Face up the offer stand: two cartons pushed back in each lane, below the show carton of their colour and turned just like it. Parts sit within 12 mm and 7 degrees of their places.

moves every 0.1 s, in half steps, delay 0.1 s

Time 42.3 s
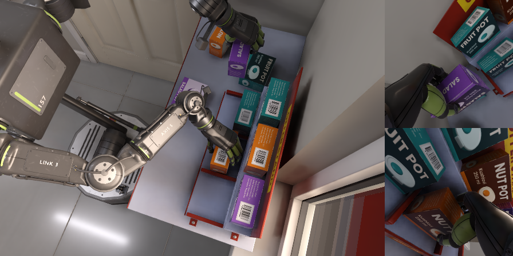C570 R511734310497590456595490471065t515507624i521586625m504587625r488587622l473589609e433684285 L524696385506598520405500531050t515487625i521422625m503422626r487423622l473424609e458663445

R496494499501500496500
R496484499502496487500
R491472499505492471500t500501500i500499500m500499500
R485462501507490453500
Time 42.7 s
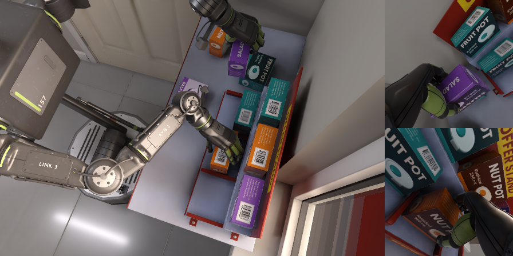C570 R511732310504590457595483473068t515505624i521588625m504588625r488588622l473590609e433684283 L524696385506598520405500531050t515487625i521422625m503422626r487423622l473424609e458663445

R482466502510488442500t500503500r499497500l500498500
R480484505511486439500t500507500i500497500m500498500e469528447
R481502506510486437500t500501500i500499500m500499500r500495500l500496500e468536460
R484510510511486439500t500505500i500496500m500498500r500497500e471540476
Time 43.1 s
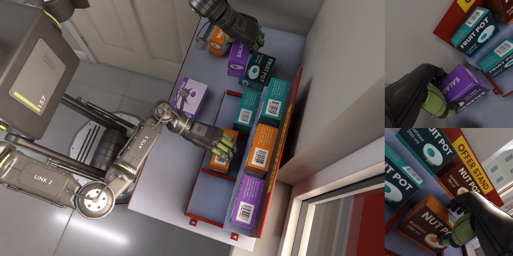C570 R509727311546582466581445479062t515510624i521586625m504587625r487586622l473588609e427689269 L524696384507598520405500531050t515487625i521422625m503422626r487423622l473424609e458663445

R492512507509488451500t500501500i500499500m499500500
R510506499506492466500t500506500i500497500m500499500r500499500
R525502492502496482500t500501500i500499500r500496500l500496500
R534500488t500506500i500496500m500498500r500499500l500498500
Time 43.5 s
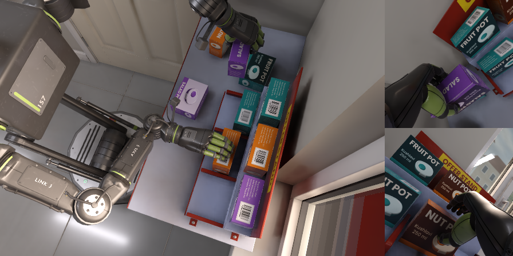C570 R510728313572564474561423481058t515512624i521584625m504586625r487583622l473585609e422696266 L524696385506598520405500531050t515487625i521422625m503422626r487423622l473424609e458663445

R532498487t500499500i500499500m500497500l499500500 L496498495498500501500
R520496491t500498500i500499500m500497500 L490500491493498504500
R499490496502500499500r500501500 L483502482483496512500
R476478504504500501500l500501500 L476504472471492520500
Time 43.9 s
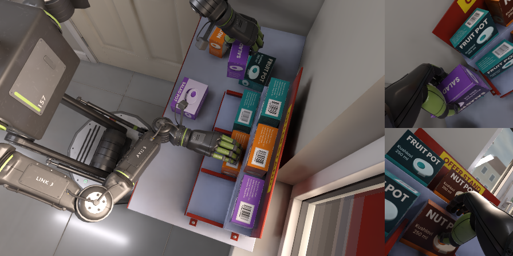C570 R516728311573564475561423481055t515512624i521582625m504583625r487582622l472584609e423696267 L523697383503599516405498530050t515487625i521422625m503422626r487423622l473424609e457663445

R460468505510500503500t500498500i500501500m500501500r500502500l500501500e494488477 L468510460460490526500
R451462504521498506500t500499500m500501500r500501500e488488466 L461516452452488533500
R449462498534498507500t500498500i500503500m500502500r500502500l500502500e480494458 L457518449445486538500
R451466491546498512500i500502500e471498453 L455520448443486538500
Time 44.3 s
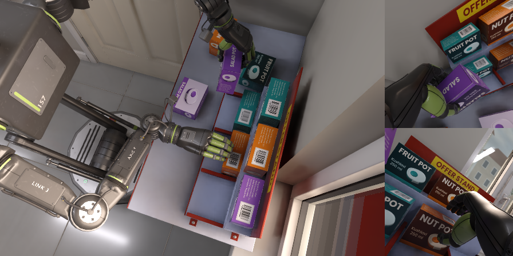C570 R508722312571568483563427473057t515511624i521583625m504583625r487584622l472585609e421694262 L515700373482597484404486524050t515487625i521422625m503422626r487423622l473424609e457667446

R455470486556498515500t500497500i500503500m500503500r500503500l501501500e466498450 L454520446445486538500t498485498i500507500r501502499
R457472485562498515500l501501500e459500448 L454520446445488538500
R456472483565498516500t500497500i500503500m500503500r500503500l500503500 L454522446445488538500
R458474483563498517500 L454524444445486536500
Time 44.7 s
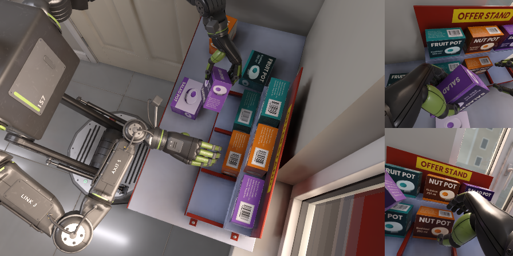C570 R498716311563576517570453447063t515508624i521586625m504586625r487586622l473588609e413694251 L505704359460572444408469525050t515487625i521422626m503422626r488423621l473424609e453674449

R458474483563498517500t500497500i500503500m500503500r500503500l500501500 L451526443445486536500
R456474483563496517500l500501499e445496451 L449526443445488538500
R456476483563496517500t500496500i500503500m500503500r500503500l500503499e442494452 L452524447447488537500e478556497
R456476483565498516500e439496457 L458520451454488533500
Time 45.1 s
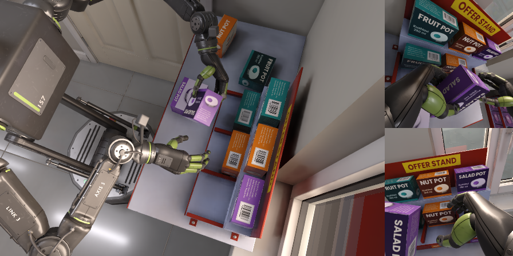C570 R488710309553566553575492435069t515505624i521589625m504589625r487589622l473590609e402694240 L495708346452530417417455532050t514487625i521422626m503422626r488423621l473424609e448686451

R461480490562498515500t500497500i500503500m500503500r500503500e442498465 L468516462466490524500t500485498m501505498r500501500
R469486502562498515500m500502500l500501500e452504476 L476510474476494517500
R482492515558498514500 L487504486486496509500
R496500525547498514500
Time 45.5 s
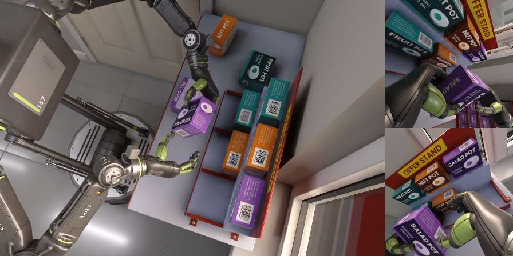C570 R480706309545540580575531442075t514502624i521592625m504592625r487592622l472593608e389694232 L489710338455501411422450538050t515487625i521422626m504422625r488423621l473424609e443696450

R503504527533498510500
R501502516516498503500
hold
hold
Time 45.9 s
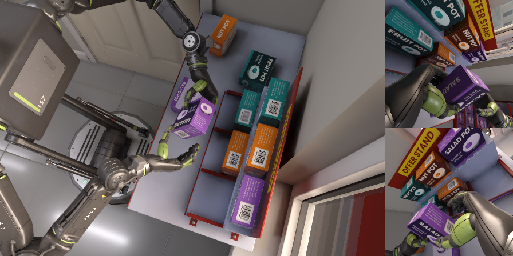C570 R481705314542525587573547451075t514502624i521592625m504592625r487592622l473592608e388698233 L489710338456500410422450538050t515487625i521422626m504422625r488423621l473424609e443697449

R503510514511504501500t501501500i500498500m500498500r500498500l499500500
R510522528520506502500t501505500m500499500l499500500
R514520540515504501500t500501500i499500500l500501500
R515508544t500506500i500497500m500498500r500494500l500496501
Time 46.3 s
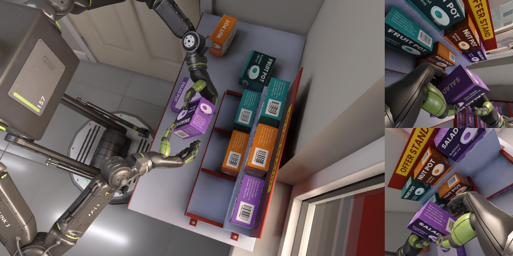C570 R482709318544518588572552453071t515504624i521590625m504591625r487591622l472591609e388702236 L489710338456500410422450538050t515487625i521422626m504422625r488423621l473424609e443697449

R512502536i500495500m500495500r500496500l500495501
R506500523t500512500i500488500m500488500r500488500l500487501e518504515
R501500510t500511500i500488500m500488500r500489500l500490500
Rt500501500i500499500m500500499r500495500l500498499
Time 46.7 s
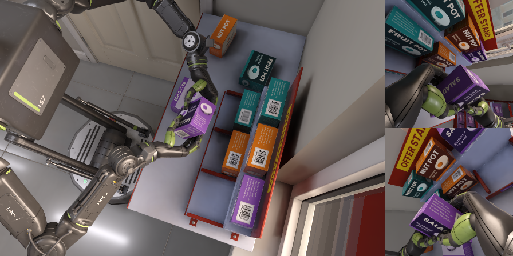C570 R485709325545517588572552454056t515512624i521583625m504583625r487582622l473582610e393706242 L489710338456500410422450538050t515487625i521422626m504422625r488423621l473424609e443697449

Rt500504500i500501500m500503500l500502500
Rt501511499i500499500m500502500l500502500
Rt501514499i500495500m500498500r500498500l500499500
R497498499l500501500 Lt501485498i500508499m500505499r499501500l501502500
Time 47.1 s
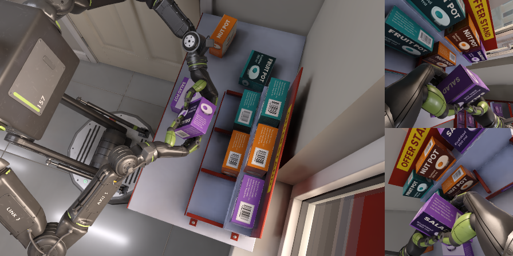C570 R485709325545517588572552454053t515514624i521581626m504583625r487581622l472582609e393706243 L489711338456500410422450538050t515486625i521421626m504422625r488422621l473424609e443697449

Rt500515498i500492499m500494499l500499500
L496496499
Ri500491499l501500500 Lt500489499i500506500m500504500r500501500l500501500
Ri500492499m500497500l500499500 Lt500496500i500502500m500501500
Ri500493499r501497499 Lt500501500i500499500m500499500r500499500l500499500
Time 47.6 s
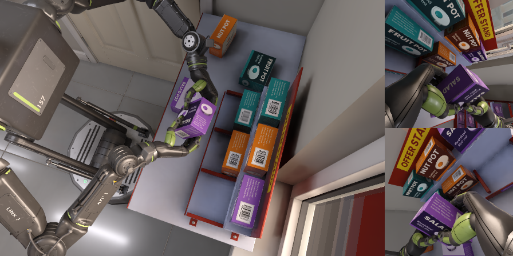C570 R485709325545517588572552454050t516515625i521580625m504580625r487580622l473582609e393706243 L489710338456500410422450538050t516486625i521421626m504422625r487422621l473424609e443697449

Rl499500500 Lt500504500i500497500m500497500r500497500l500497500
Lt500505500i500495500m500495500r500494500l500496500
Lt500513499i500487499m500487499r500485500l500481498
Lt499510499i500488499r500488500l500484498
Lt499506500i500493500m500492500l500489498
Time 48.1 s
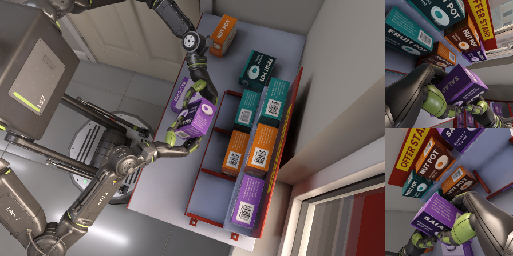C570 R485710325545517588572552453050t515515625i521580625m504580625r488580621l472581609e393706243 L489710338456500410422450538063t516492625i521414626m504415625r487415621l473417609e443697449

Li500499500m500498500
Li500502500l500501501
L498498501
L501500508
L507502521l499500500
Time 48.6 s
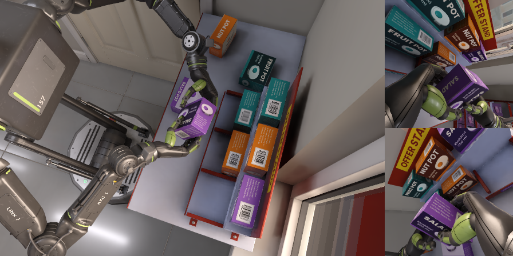C570 R485710325545517588572552453050t515515625i521580625m504580625r488580621l472582609e393706243 L489710338456500410422450538076t515499625i521408625m503408625r487408621l473406608e443697450

L514504540
R497498499 L518504553501502497500t500501500i500499500r500499500l500499499
R499498492494498500500 L518506559506502494500
R500498481485494501500 L514508559514504487500t500503500i500497500m501498500r500497500l500498499
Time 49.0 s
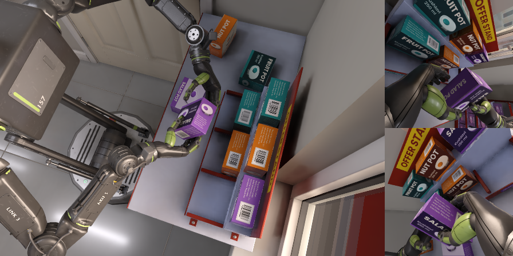C570 R485710325545517588572552454050t515515625i521580625m504580625r488580621l472582609e393706243 L492711346455501411422450539076t515499625i521408625m503408625r487407621l472407608e440697452

R502498463471490501500 L502510548528508476500l500497499
R506498449458486501500 L490510533537512466500t500504500i500496500m500495500r501496500l500496499
R509498438448482503500r500498500 L483512525542514462500
R510500429440478503500 L481512524545514459500t501504500i500495500m500495500r500495500l500497499
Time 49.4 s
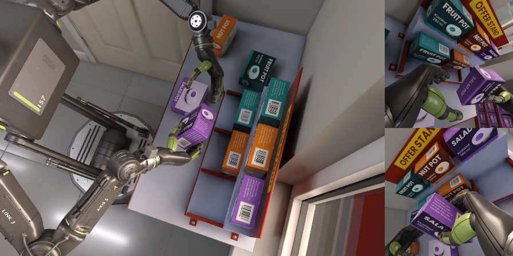C570 R486710318538536585575542449050t515515625i521580625m504580625r488580621l472582609e395697237 L493715357453525416416457534082t514502625i521405625m504405625r487404621l472403606e439690458

R510502429436478505500 L478512522547512459500i500497500r500497500
R508502430436478505500e518434485 L477512520547512459500t500504500i500496500m500496500r500495500l500497498
R508502432436478503500e518442492 L477514520547514459500m500497500
R510502431437478502500e518452498 L477514520547514459500t500504499i500496499m500495500r500495500l499496498
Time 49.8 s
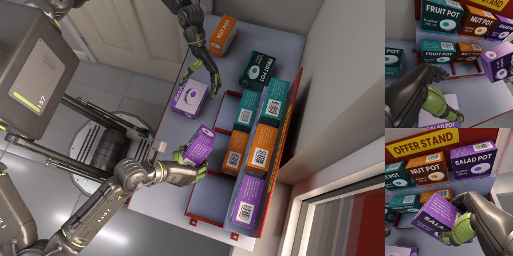C570 R488713301524573564582520447050t515515624i521580625m504580625r488580622l472582609e399682233 L489721363460566437409473530091t515506624i521400625m504400625r488400621l473401605e439682461

R510504435438478504500 L477516520547514459500r500497500
R511508439438478504500 L477518518547514459500t500504499i500496499m500496500r500497500l499495497
R520518447442480503500 L479526513545514459500i500498500r500498500
R526528457448482503500 L482536510544512462500i500499500l500498499
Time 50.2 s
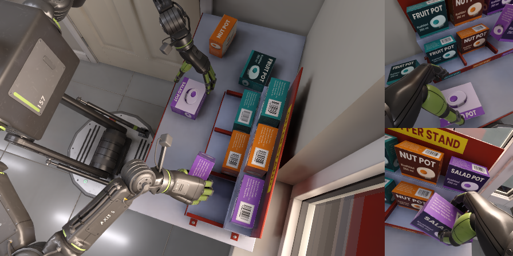C570 R490715285514595526590499457050t515515624i521580625m504580625r488580622l472582609e403673233 L485726369480593470406490533096t515510624i521396624m504395625r488395621l472398603e439680462

R527532474461486503500 L487540506536510469500
R523528486475492500500 L492534501526508476500
R511514494487496500500 L494520500514506487500
L496504499504502494500
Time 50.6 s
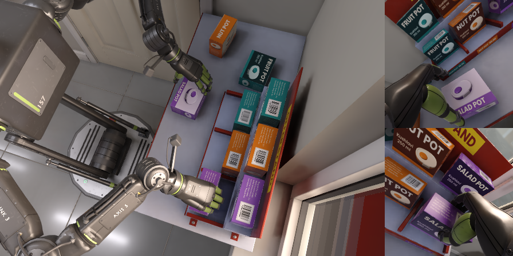C570 R496722278510599499594490468050t515515624i521580625m504580625r488580622l472582609e409673237 L483734372500600495408502539096t515512623i521395625m504394625r488393621l472396603e442685458

hold
hold
R506510500500498500500 L498518501e503500495
R515524499500496500500t500516497i500492499m501496499 L500536500t500495501i500506501m500506500r500506500l500504502
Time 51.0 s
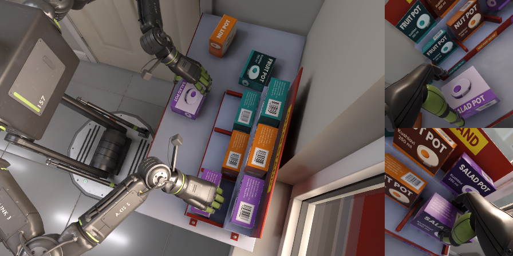C570 R497723277510599496595489470050t515515624i521580625m504580625r488580622l472582609e409673237 L483735372504600499409504540096t515512623i521396625m504394625r488393621l472396602e442686457

R512530498 L500538500t500489501i500510501m500512500r500512500l500509504
R506528498e504506505 L497532499t500492501i500509500l500508504
R499520498e503502503 L496518499t500498500i500498499m500505500r500505500
R500508500t500512499i500494500m500497500r500498500e501504502 Lt501491502i500498500m500500501r500501500l500500501
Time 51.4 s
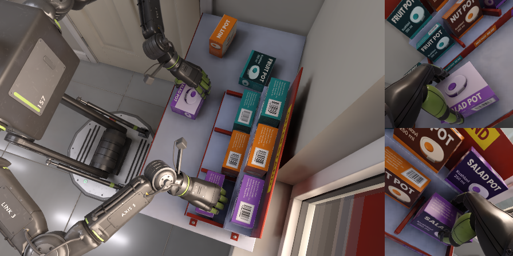C570 R500728277510599496595489471050t515515624i521580625m505580625r488580622l472582609e410675239 L483742372504600499409504540092t515508624i521401626m504401625r488402621l472402605e441688457

R498504501t500504500i500498500m500499500r500499500 L496504501t501484503i500502502m500501501r500502501
Rt500499500i500501500m500501500r500501500l500501500 Lt501479503i500507502m500504500r500503501
Rt500497500i500503500m500503500r500503500l500504500 Lt500481503m500505500
Rt500496500i500505500m500505500r500506500l501503500 Li500508502
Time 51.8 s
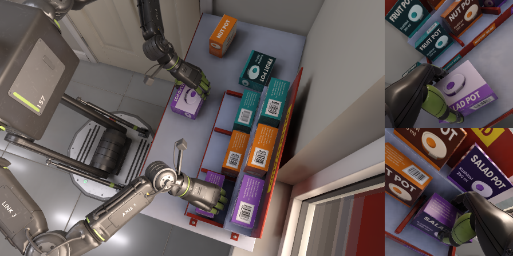C570 R500731277510599496595489471052t515513625i521581625m505581625r488581622l472582609e411676239 L483744372504600499409504540091t515506624i521398626m504401625r487401621l472405607e441688457

Rt500492500i500508500m500508500r500508500l500507500
Rt500493500i500505500m500505500r500505500 Lm500505500
Rt500496500
R497496499499500496500
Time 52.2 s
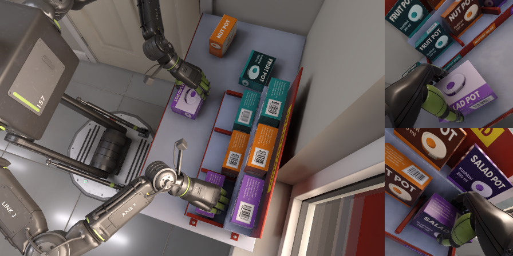C570 R500731277510599496595489471067t515506625i521588625m504588625r487588622l472589609e411675239 L483744372504600499409504540090t515505625i521399626m504401625r487402621l472405607e441688457

R496490499495500485500
R492484501491500473500t500501500i500499500m500499500r500499500
R486478503486500458500
R482482504482502447500t500502500r500497500l501497500
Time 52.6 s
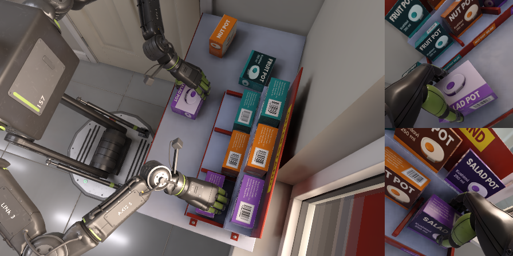C570 R499729277521597492593477472068t515506624i521588625m504588625r487588622l472590609e408677238 L483744372504600499409504540090t515505624i521399626m504402625r487402622l472405607e441688457

R481494506482502441500t500507500i500496500m500498500
R485506505483500443500t500501500i500499500m500499500r500496500l500496500e472558503
R489510504485500448500t500505500i500497500m500498500e482550510
R498510501488500458500t500509500i500494500m500496500r500495500l500496500
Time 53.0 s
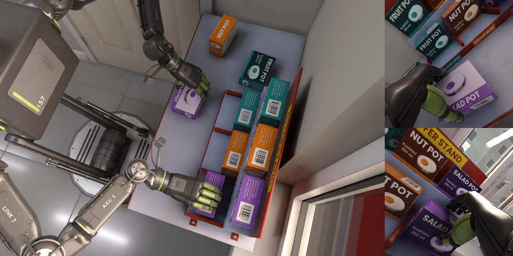C570 R498727277558579480575438477061t515510625i521585625m504586625r487585622l473586609e401688236 L483744372504600499409504540090t515505625i521399626m504401625r487402622l472405607e441688457

R518506496492500475500t500507500i500496500m500497500r500496500l500496500
R530502490497500491500t500506500i500496500m500496500r500495500l500496500
R533498487t500496500i500501500m499499500r500502500l500502500
R524496490 Lt499483502
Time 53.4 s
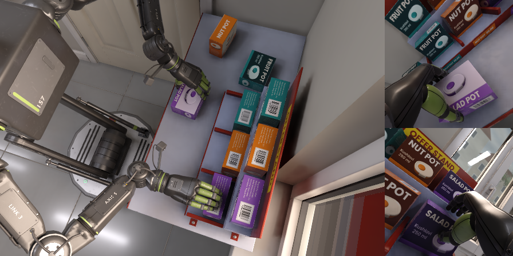C570 R501728276573564475561423482051t515516625i521581625m505583625r488580622l473582609e401694239 L483744372504600499409504540090t515505625i521399626m504402625r487402622l472405607e441689457

R506492498t500494500
R485484507497500499500t500496500i500501500l500501500 L498498501
R462468519495496497500t500498500e489486485 L498494501
R448452534492488494500i500502500m500502500r500502500l500502500e484480478 L500482500500498500500
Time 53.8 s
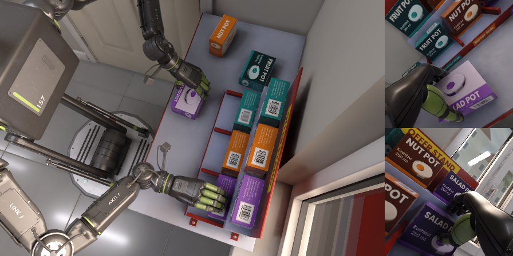C570 R503726276573563475561422482057t515510625i521582625m504582625r487583622l473585609e402693240 L483744372504600499409504540090t515505625i521399626m504401625r487402622l472405607e441688457

R443442551487480492500e485480480 L499466496498496501500
R445440563480474490500t500498500i500503500m500503500r500503500e487480481 L499450492491494505500
R449436572474468486500l500501500e490478484 L504438482483486512500
R450434578471464484500t500496500i500504500m500504500r500504500l500503500e495474487 L508430474473478520500
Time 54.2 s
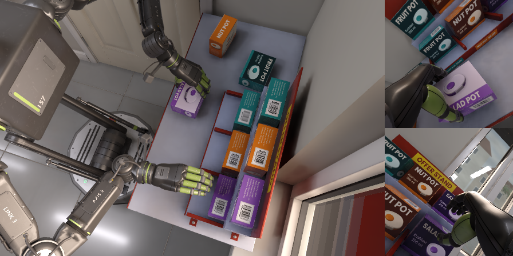C570 R492714287580556479557418499060t515509625i521584625m504584625r487585622l473587609e398689235 L483738371502600496407503538090t515505625i521399626m504401625r487402622l472405607e442686457

R451432580470462485500r500503500l500503500e498470488 L511422463464470525500
R451434580470462485500t500496500i500504500m500504500r500504500e501470489 L511420458459464529500
R451434580471462482500l500502499e508462491 L512418456456464532500
R451434580471462482500t500496500i500504500m501503500r500503500l500503499 L511418456454464533500
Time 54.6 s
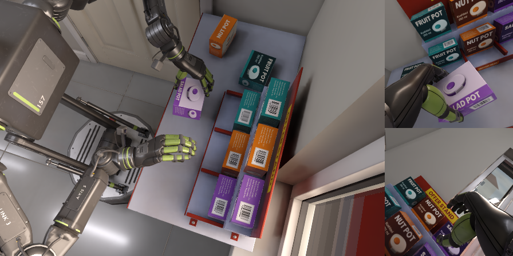C570 R482700305590543492543416532067t515506625i521588625m503588625r487589622l473590609e398683232 L485722362488595470402493517090t515505625i521399626m504401625r487402622l472405607e446684454

R453432579470462485500 L510420454455464530500
R458438575470462485500t500497500i500503500m500503500r500503500l499505498 L509426457457464529500
R472452567471462484500 L507434464462470526500
R492468551475464487500l500502499e511460502 L503448472471476520500
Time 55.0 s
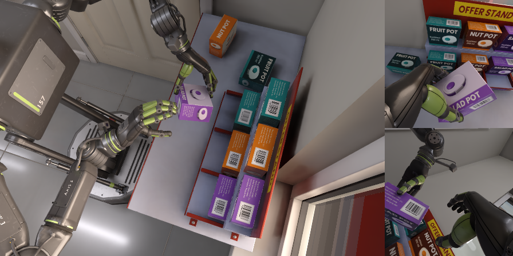C570 R472685323594532509520423561075t515502625i521592625m504591625r487592622l473593608e401673231 L487704351481575436404472495090t514505625i521399626m504401625r487402622l472405607e449684450

R513486532480472490500m500501500e512468504 L502466480481484513500
R520500516487480492500 L501480489489492506500
hold
L497494499
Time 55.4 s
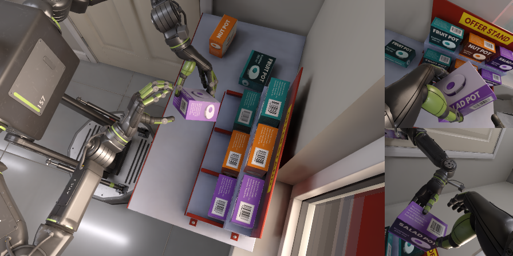C570 R474682332593527525499433574077t515501625i521593625m504593625r487593622l473592608e403667232 L489696346483562423409460489090t514505625i521399626m504401625r487401622l472405607e451685448

R497496499500500500500 L496496499500500500500
hold
hold
R508506497502502499500t500501500i500499500m500499500l499502499
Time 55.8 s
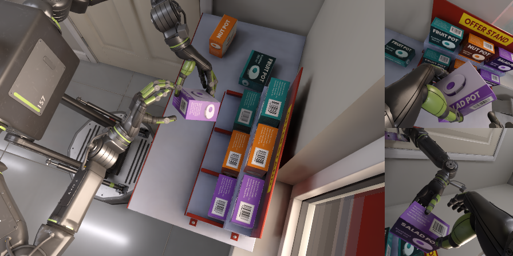C570 R474681332593526526498434575077t515501625i521593625m504593625r487593622l473592608e403667232 L488695346483561423409460488090t514505625i521399626m504401625r487401622l472405607e451685448

R518512498504502501500t500506500i499497500m500498500r500499500l499501500
R529518499506502500500t500502500i500499500m500499500
R538522500506502500500t500508500i500495500m500497500
R539522502t500498500i500501500m500499500r500499500
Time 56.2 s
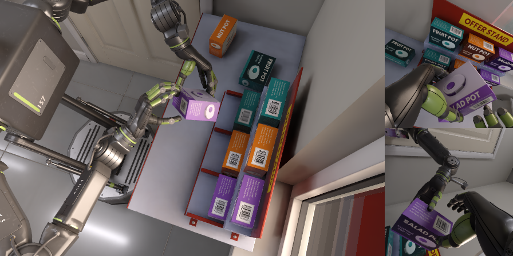C570 R478684332593526525499432573072t515504625i521591625m504592625r487593622l473592608e404671233 L488695346483561423409460488090t514505625i521399626m504401625r487401622l472405607e451685447

R537518502i500501500e519514519
R532514502m500501500e519508519 Lt501484502i499507502r501504501
R526510502t500505500i500494500m500494500r500495500l500495501 L498498501
R515506501t500510500i500488500m500488500r500488500l500488501
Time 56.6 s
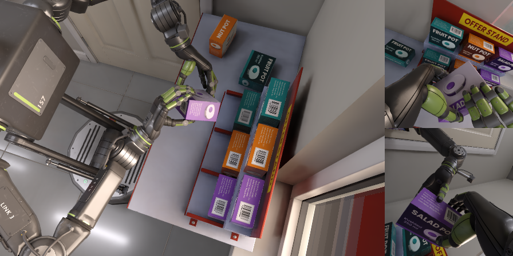C570 R487689332593526525500430572073t515503625i521591626m504591625r487592622l472593608e408675237 L488695346483561423409460488090t514505625i521399626m504401625r487401622l472405607e451685448

R508504499t500510500m500488500l500488501
Rt500500499m500493500l500495500 Lt500484502r500502500
R498498501t501501500i500502500m500503500r500498500
Rt501509500i500499500m500503500
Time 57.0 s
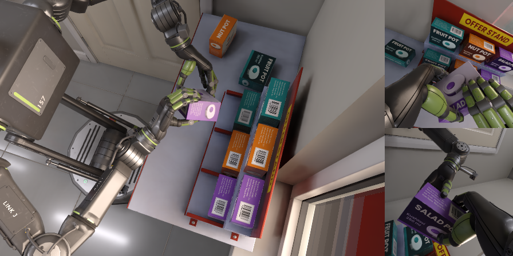C570 R490690332593526525500431572056t515509625i521581626m504580626r487581622l472581609e409676238 L489696347483561423409460488090t515505625i520399626m504401625r488402622l472405607e451685448

Rt501516499i500496499m500500499
hold
Rt501518498i500491499m500493499r500497499l500495500
Ri500490500
